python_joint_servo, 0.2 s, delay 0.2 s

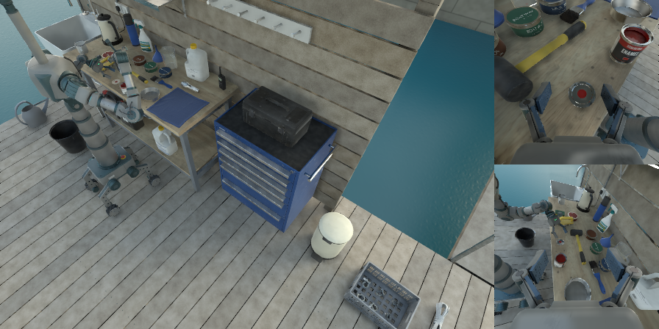R joints 46 54 -1 131 -65 75 -27, 352 -161 1304, 24 90 -36, 94 -12 31, 96. L joints -11 26 10 134 -117 74 -32, 388 202 963, 54 -63 -56, -76 -65 1, 85. Torso joints 422. Base. Camera -252 -1862 2281, 44 42 -80, 69 -72 0
right.servo_j([0.800, 0.948, -0.025, 2.286, -1.132, 1.301, -0.477])
right.gripper.move(0.096)
left.servo_j([-0.197, 0.447, 0.180, 2.341, -2.037, 1.292, -0.557])
left.gripper.move(0.085)
torso.move(0.422)
base.move(0.000, 0.000, 0.000)

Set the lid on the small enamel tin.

right.servo_j([0.797, 0.948, -0.024, 2.287, -1.133, 1.300, -0.479])
left.servo_j([-0.203, 0.435, 0.140, 2.325, -2.071, 1.279, -0.577])
